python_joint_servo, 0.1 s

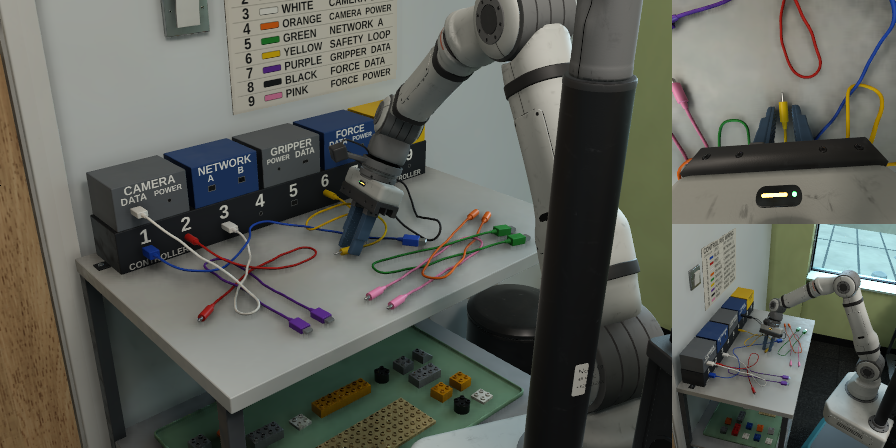R joints -6 24 106 30 56 -114, 542 147 15, -8 41 -91, 98 21 0, 22. Torso joints 287. Camera -541 491 574, 87 -26 -42, -29 -96 -2
arm.servo_j([-0.110, 0.418, 1.853, 0.527, 0.982, -1.993])
arm.gripper.move(0.022)
torso.move(0.287)

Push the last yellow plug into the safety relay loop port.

arm.servo_j([-0.107, 0.422, 1.849, 0.531, 0.991, -1.995])
arm.gripper.move(0.000)
